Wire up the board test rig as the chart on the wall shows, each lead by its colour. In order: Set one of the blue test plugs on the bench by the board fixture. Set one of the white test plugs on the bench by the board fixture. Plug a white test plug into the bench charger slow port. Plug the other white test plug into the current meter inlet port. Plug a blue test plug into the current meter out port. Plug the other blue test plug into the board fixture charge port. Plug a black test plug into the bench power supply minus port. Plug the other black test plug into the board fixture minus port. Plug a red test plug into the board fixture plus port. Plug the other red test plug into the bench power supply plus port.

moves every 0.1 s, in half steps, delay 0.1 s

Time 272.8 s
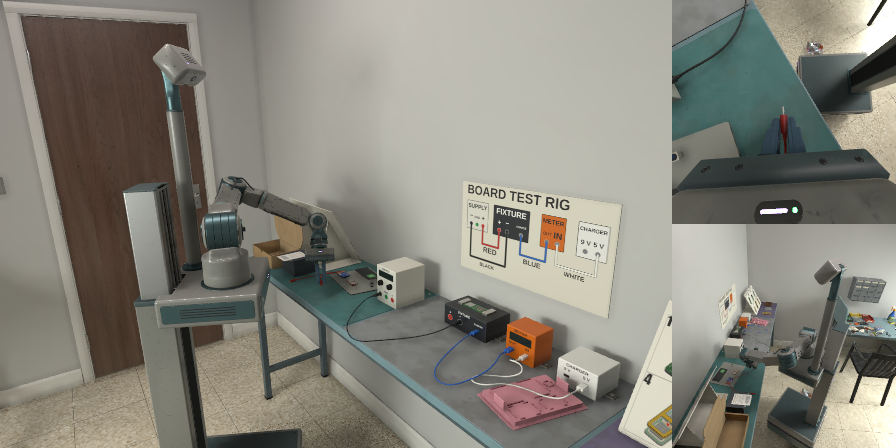C515 R476660640503590456401498489010e394574668

R548498434506448500500
R551498431504450499500
R552498425502450499500
R553498422502450499500
R550498425502452499500
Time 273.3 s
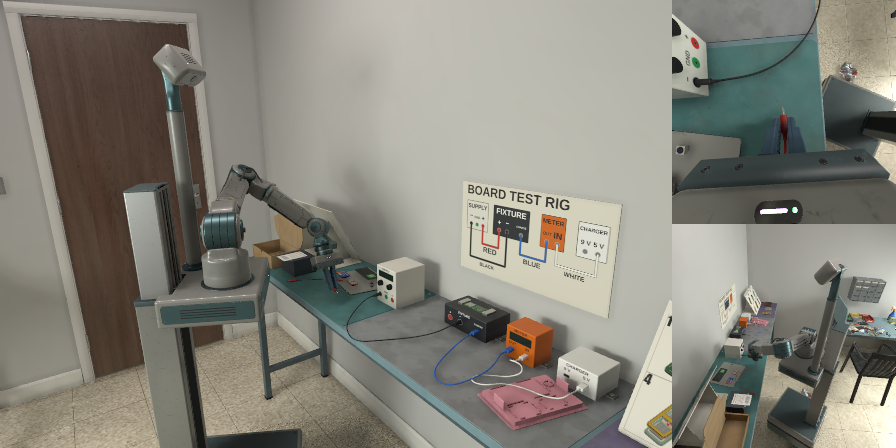C515 R490660621523591467418500443010e404563666

R547498430500456500500e607422460
R543498435498460499500e607432453
R543498437499462498500
R542498439501464498500
R547500436501460498500
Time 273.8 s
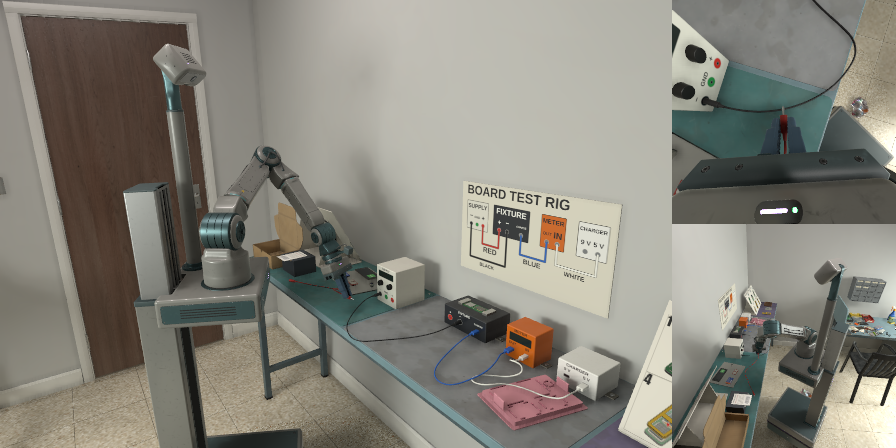C515 R501660603534591477443500418010e430546657

R559500429499454496500
R570502420498450493500
R573502419500448494500
R574502421500448494500e613576461
R576502422500448492500e615568445
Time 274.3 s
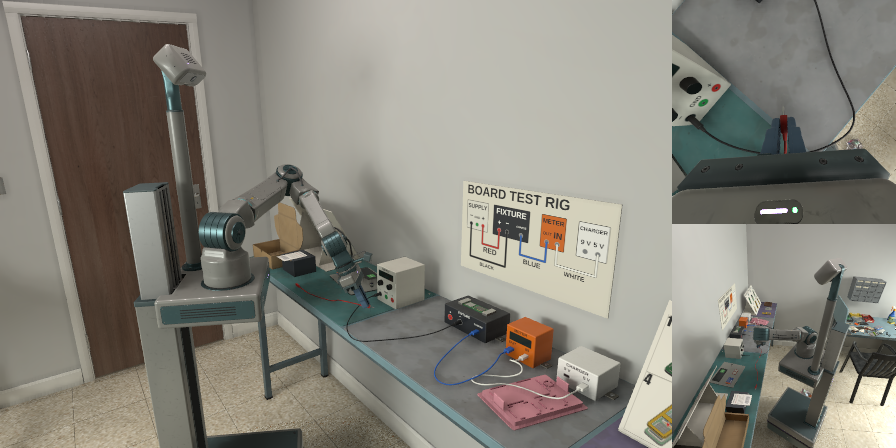C515 R517660584543590493481501402010e450564656

R577504426500448492500
R578504429500450492500
R581504440501454490500
R588506454501458490500e577538420
R595508473503462488500e562536428
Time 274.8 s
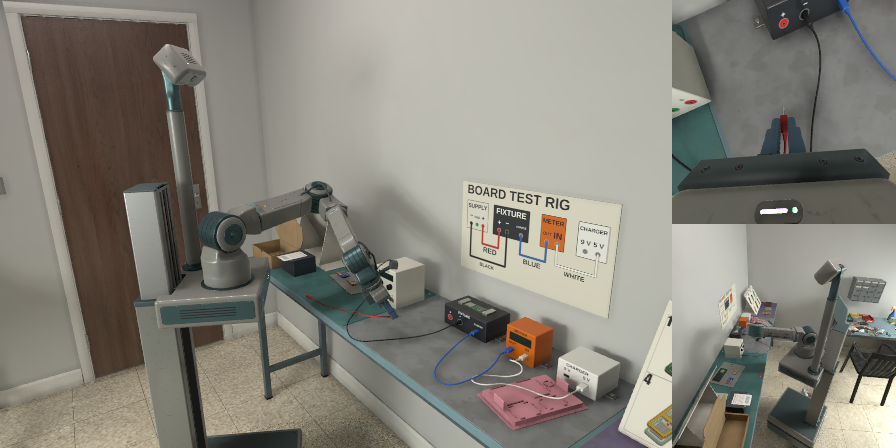C515 R535661568548587511521501402010e477577637

R601512489505466489500e553534430
R602512500505472489500
R598512507505476489500
R582514513505482491500
R562518517502490494500
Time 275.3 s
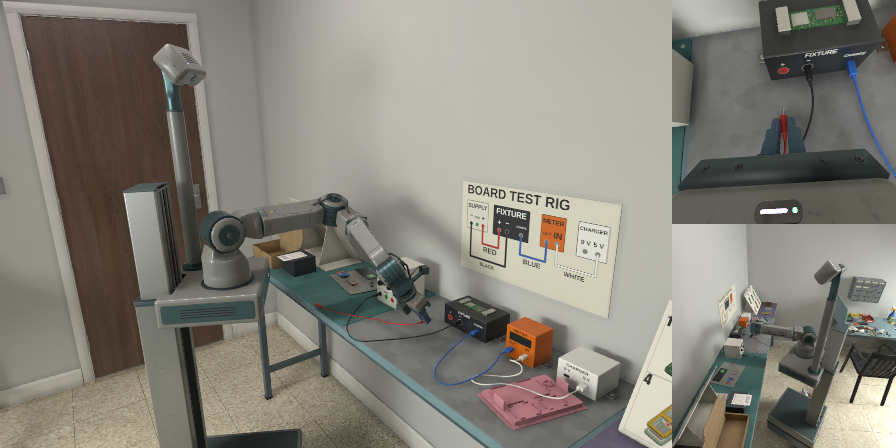C515 R561664564550582528548501412010e491585619

R542518520501496498500
R529512521
R519504514
R509500507
hold
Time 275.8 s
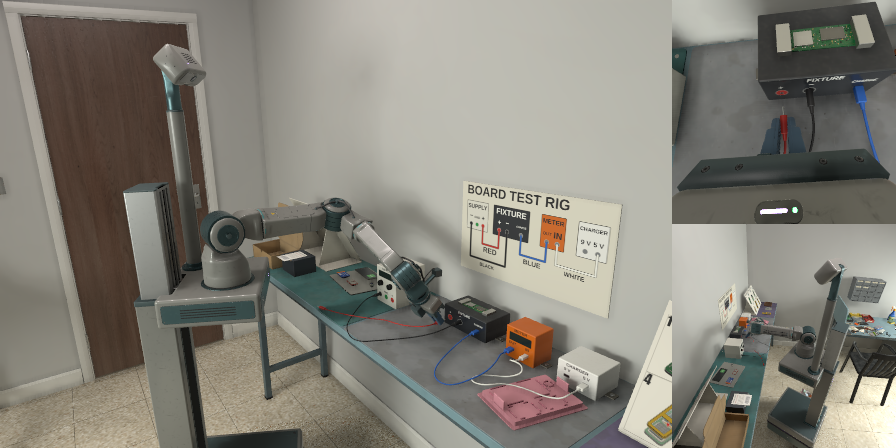C515 R572668568550581531553500415010e493588615

hold
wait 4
R511500505500498500500
R520498510
R523498513500498500500
R520498512
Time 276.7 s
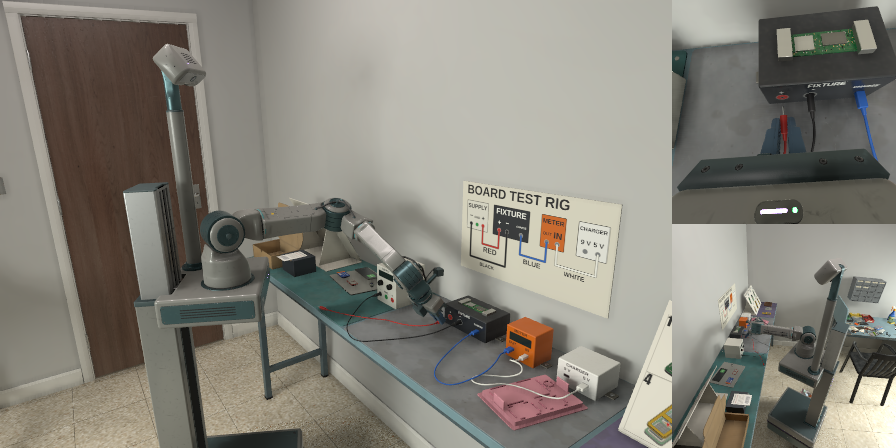C515 R574667569550581532553500415010e493589614

R518500511
R516500509
R518500511e500512500
R520500512501500498500
R521500512
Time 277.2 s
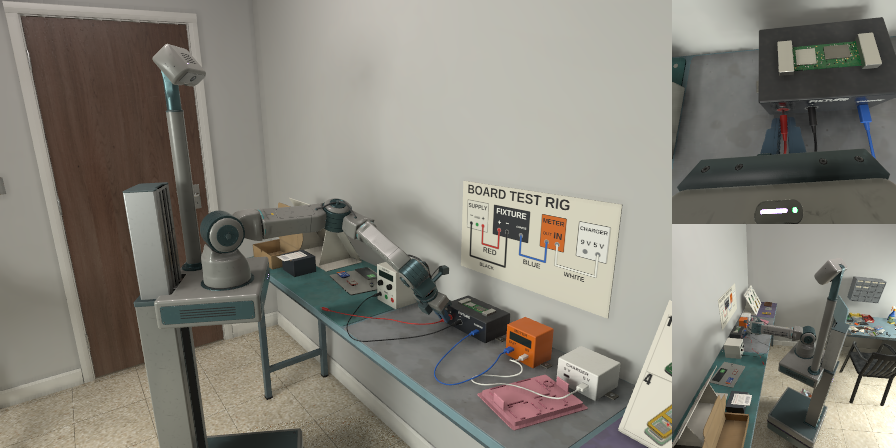C515 R578667572549581532554500416010e493590613

R527500516
hold
R523500515
hold
hold
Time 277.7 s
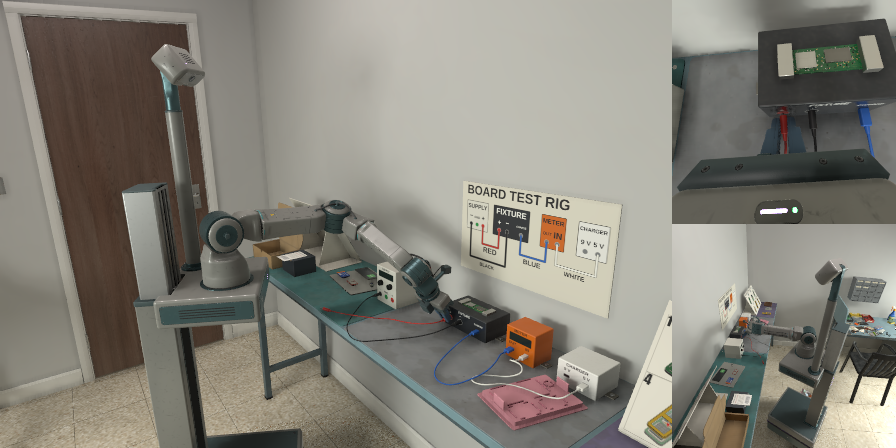C515 R578667572547582531554501416010e493590613

R510502507
R503500503
R500500500
R495500496
hold
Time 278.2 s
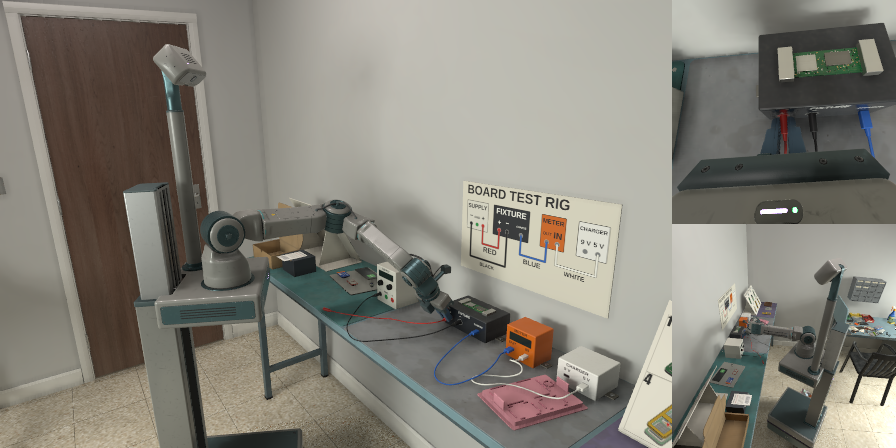C515 R579667572549581531553500416010e493590614

hold
R497500497
hold
hold
R497500497500500500510
hold
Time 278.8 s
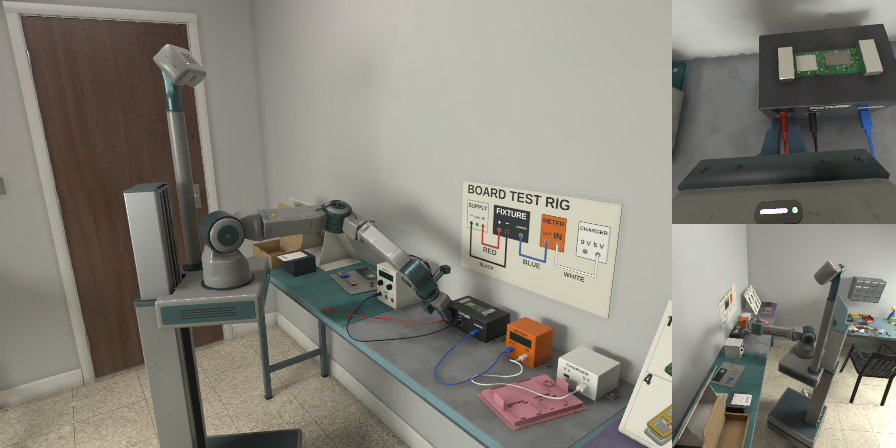C515 R579667572550581532554500416010e493590614

hold
hold
R499500502
hold
hold
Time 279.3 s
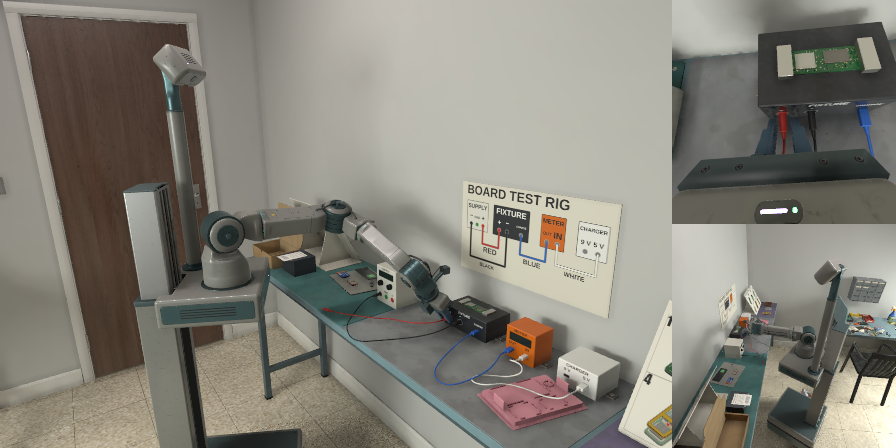C515 R579667572550581532554500416020e493590613

hold
R495480496
R488458492500500500516
R474434490
R459424491
R441418494500498500500e478446533
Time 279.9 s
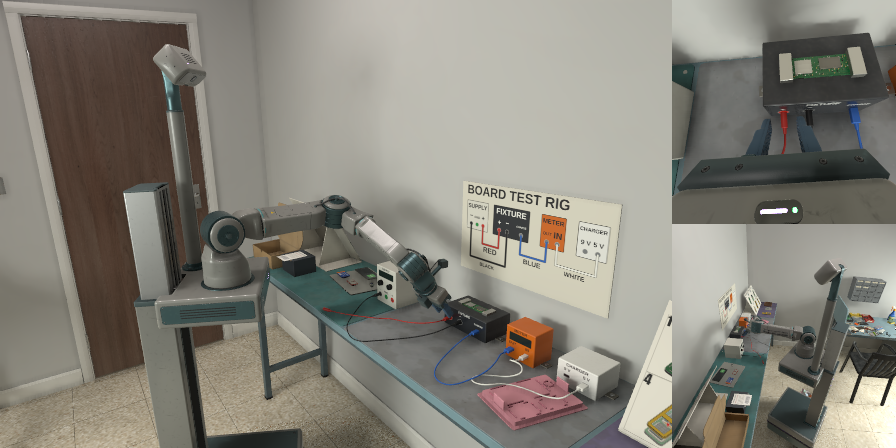C515 R576660571550581532553500415036e492585615

R429420494
R426428496
R435436496
R451452497499500502500
R468466497
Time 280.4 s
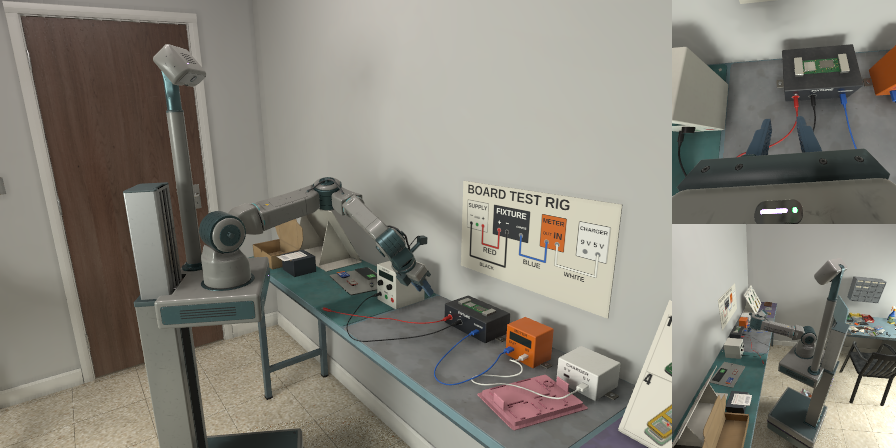C515 R559641569550580532554500416036e486571623

R484484500
hold
hold
hold
R501498498
R504498495502504499500
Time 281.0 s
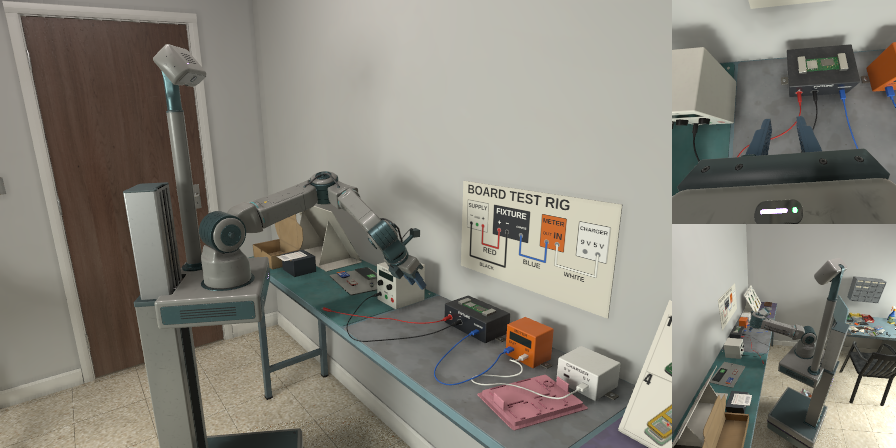C515 R555636569550581532554500416036e484567625

R510498488503514497500
R518498480507524496500
R524494474510534493500
R529492463515546492500e501476488
R530492454520556489500e500468484
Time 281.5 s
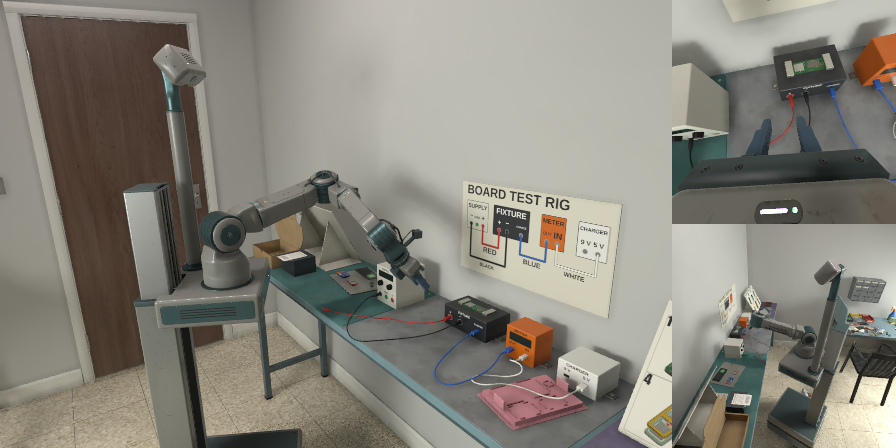C515 R558635565557578527540503408036e485566623

R530490444524566488500e499462481
R525490432529576487500e498460479
R517488424535584485500e496454476
R504492418542592485500e495452474
R489498414548600484500e491448473
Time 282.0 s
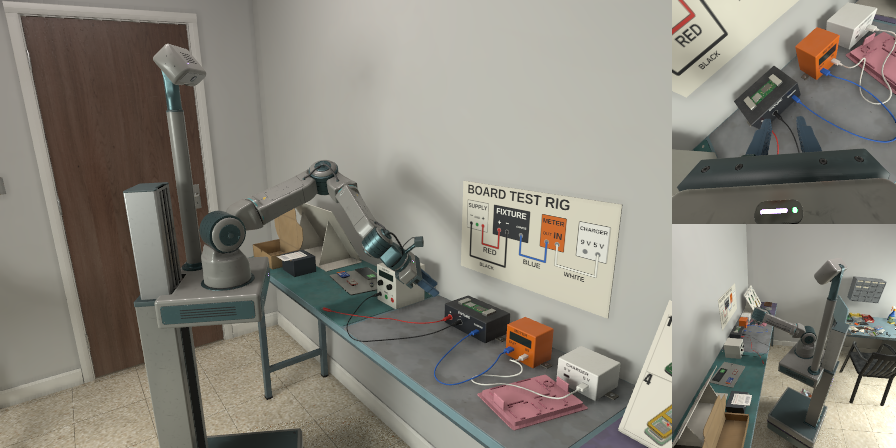C515 R565633550575566503483524405036e485556618

R472504415552606484500e489448472
R452512420557610483500
R430522432561614484500
R410532450562618486500
R394540472562620488500
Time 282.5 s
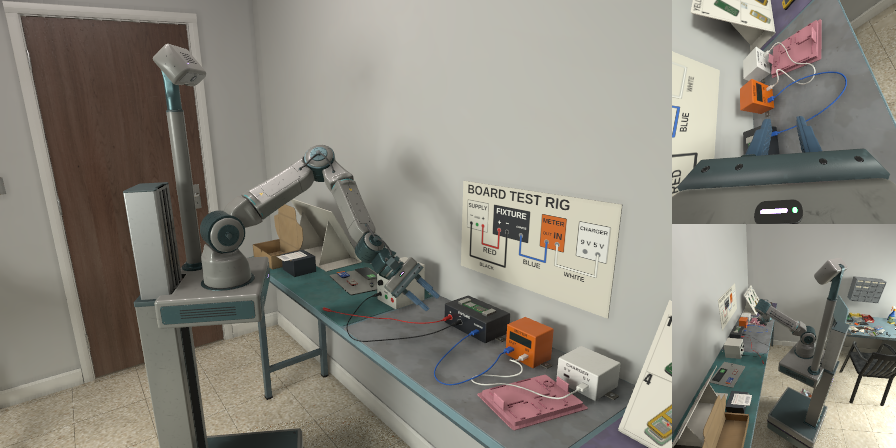C515 R556635530568563463427564475036e482543610

R380546497561620490500
R375552531559616496500
R374554564557612504500
R375548596553606511500e475454462
R379534618549600516500
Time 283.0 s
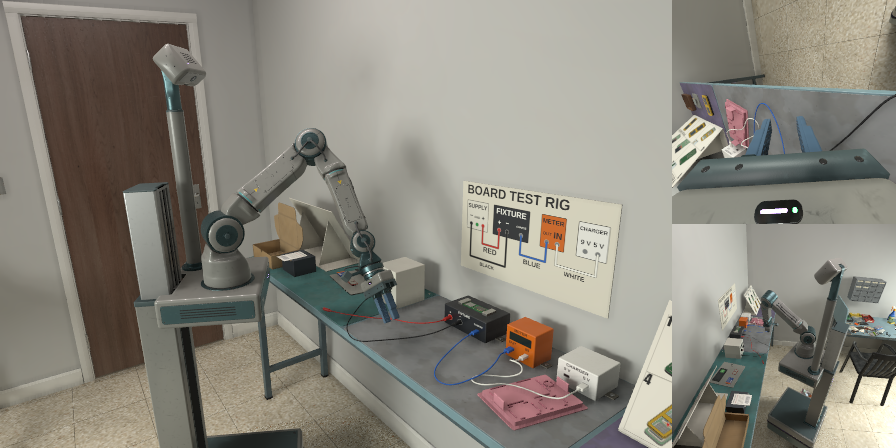C515 R526647532525584452463554575036e476529601

R386518632546592521500
R399506646544580527500e475466462
R416496659543564531500e482472462
R428484660543548533500e486478467
R438472653538538534500e489482474
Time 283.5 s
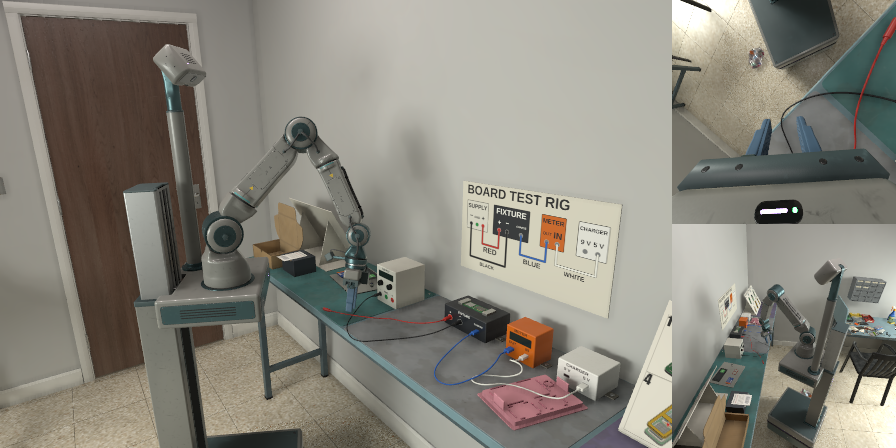C515 R499652567481597486526518595036e469519593

R447462637535532531500e490486476
R455458614530524527500e491488479
R461458593525518524500e492490483
R471464573519514520500e496494486
R480472550515510515500
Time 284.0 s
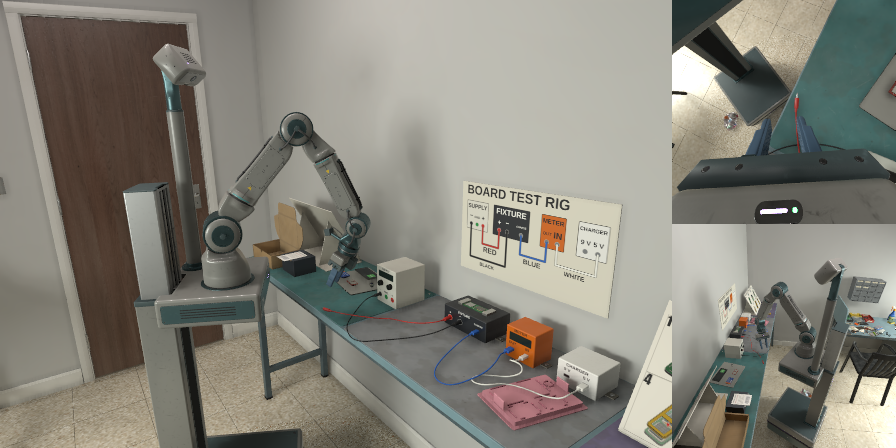C515 R486643600459589520548503587036e466515589

R490482528510506509500
R495492511
hold
hold
hold
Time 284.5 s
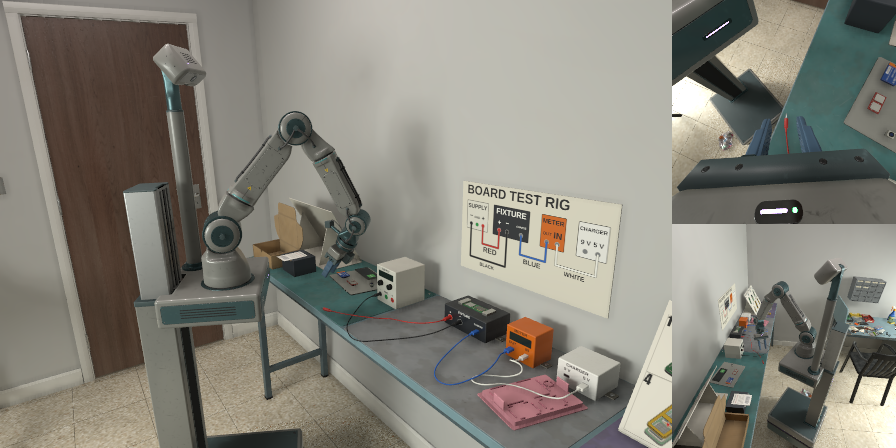C515 R483639607454584529553500585036e465514587

R498520501
R497544503500502500500
R494570507501506502500
R493586509501508502500
R492590506502508501500
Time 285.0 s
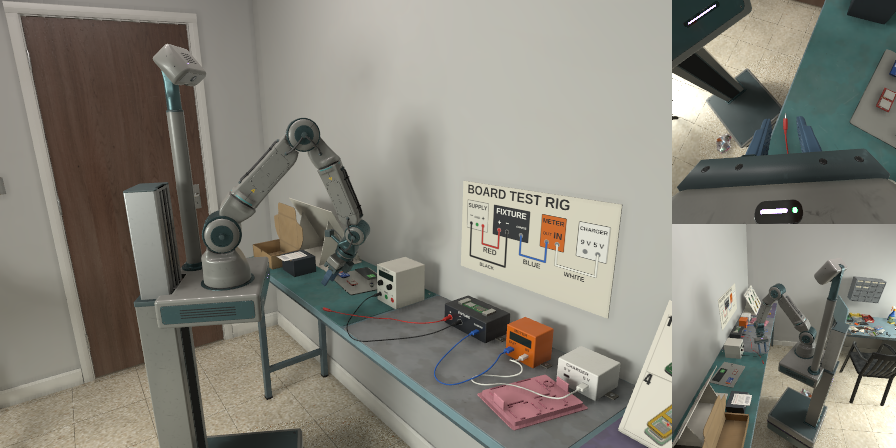C515 R482649608454583530555500584036e471519588

R492582506500508500500
R495562503
R498544501
R500522500
R500508500
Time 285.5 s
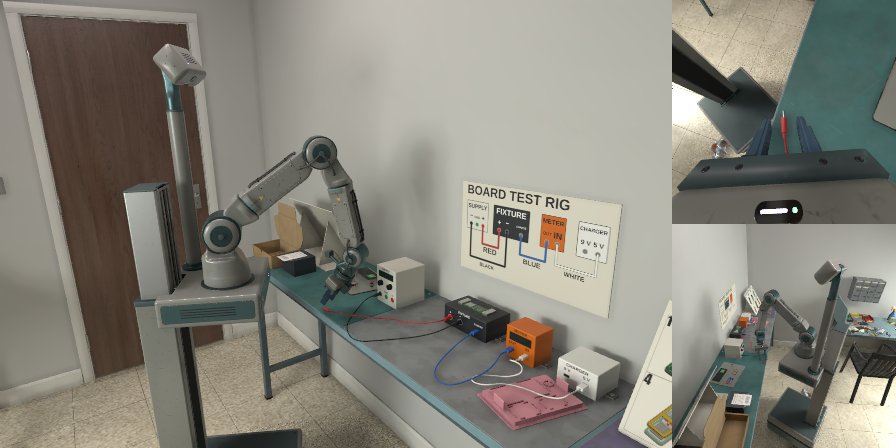C515 R481666609454583532558500581036e483533587

hold
hold
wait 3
R498512499500504500484
R496524501500506500500
R496528501
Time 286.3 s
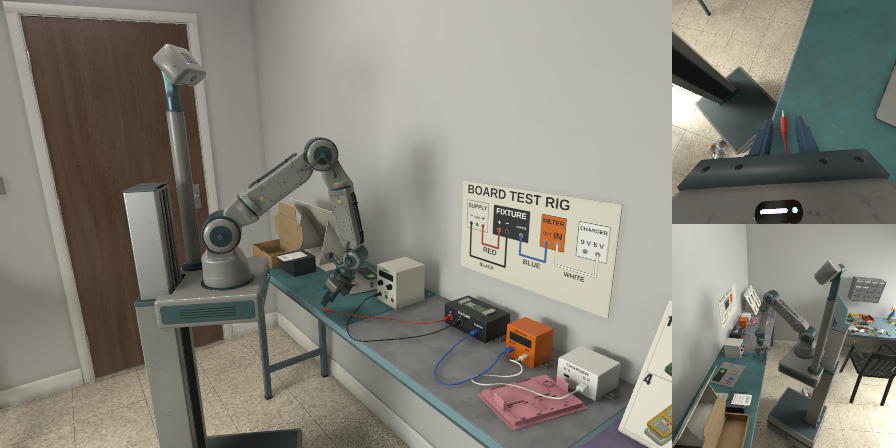C515 R481667609455583533559500581031e484534587

R498524499500502500500
R498522499
R500518500
R500510500
R500504500
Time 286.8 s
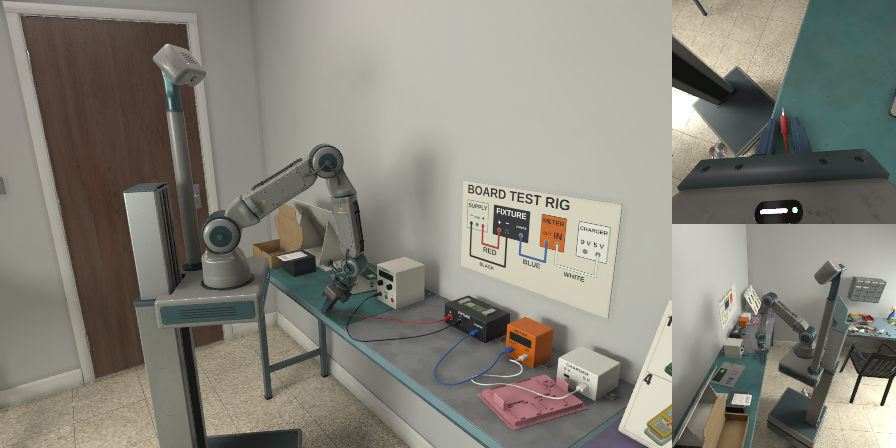C515 R480674609455583534561500579020e487539586

R500502500500500500480
hold
hold
hold
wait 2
R501482502
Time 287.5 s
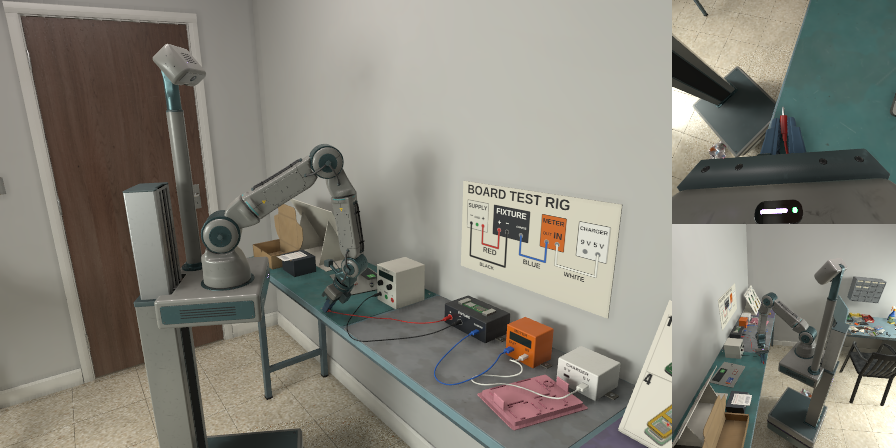C515 R480674609455583534561501579010e488540586

R503464503501504498500
R508458500500512500500
R515466498500522500500
R526476497502532501500
R530482498502538501500
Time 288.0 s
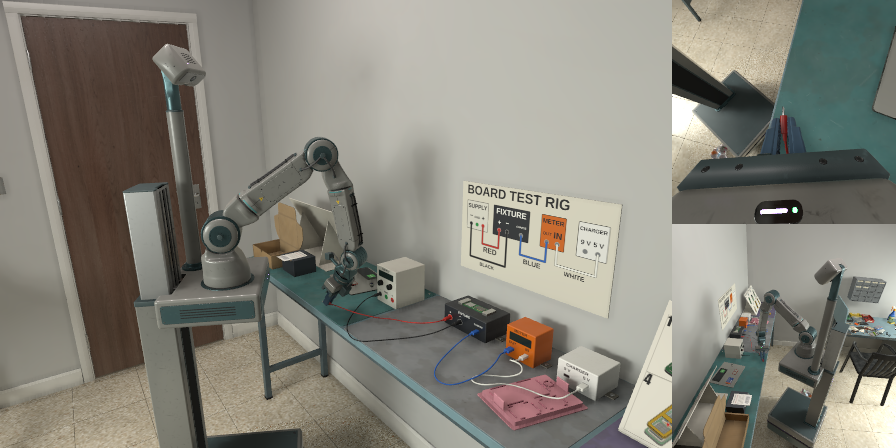C515 R482667609459583537567500574010e484533584

R530484496500540500500
R530486496500540500500
R530490496500540500500
R532494497500540500500
R532496497500538500500
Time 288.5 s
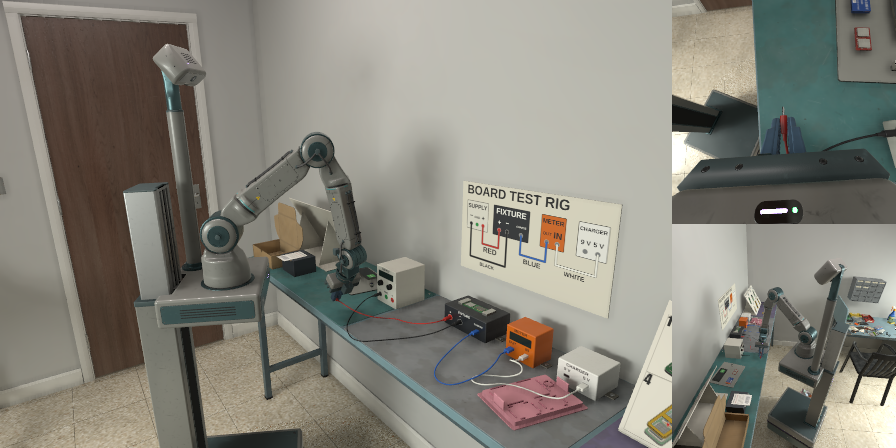C515 R489663608474583549588500547010e482530576

R532498497500540500500
R533500495502540501500
R531500494502540501500
R531500494500540500500
R531498494500540500500e495496482
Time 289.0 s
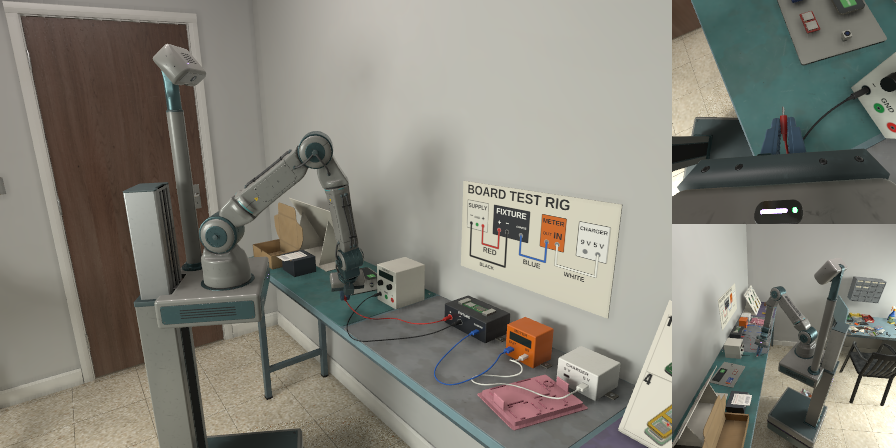C515 R498663607492583556599500513010e481529569

R531498492500540500500
R533498493500540500500
R533500493500540500500
R531500492500538500500
R531500492500538500500
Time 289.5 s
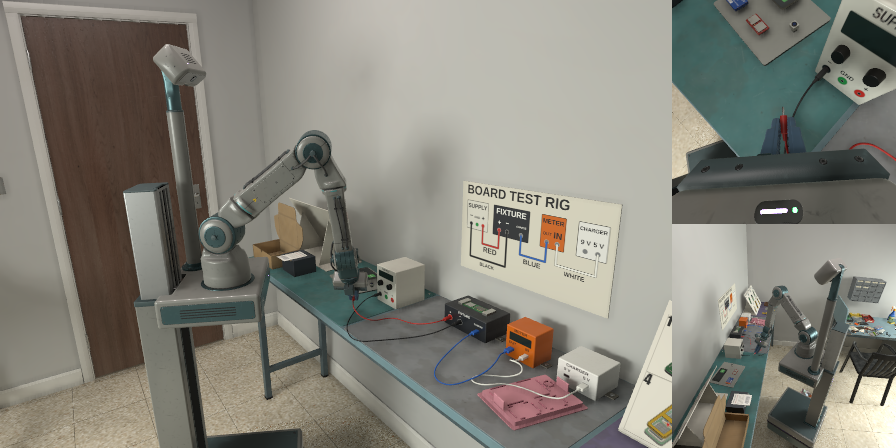C515 R506663606512583555597501477010e480529565

R531498492501540498500
R529498492498540499500
R529498492498540499500
R532500490500540500500
R532500490500540500500
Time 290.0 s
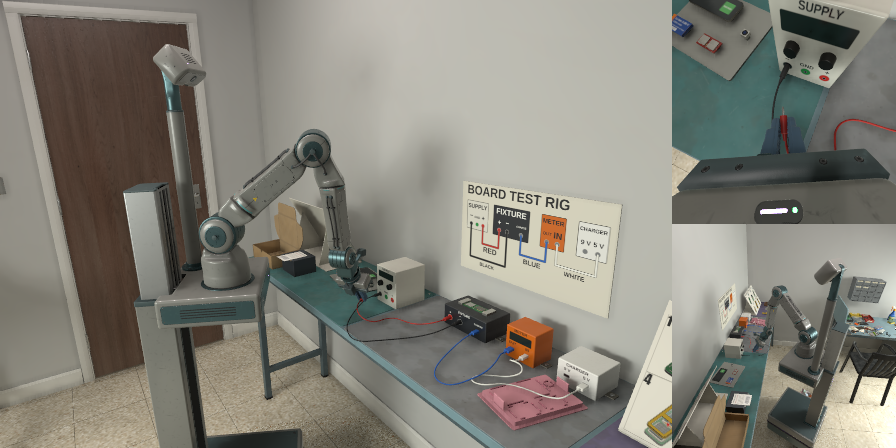C515 R514662604530583547584500445010e480528568

R530500488500540500500
R529498492500540500500
R527502491500536500500
R524506494498530499500
R523518500498520499500
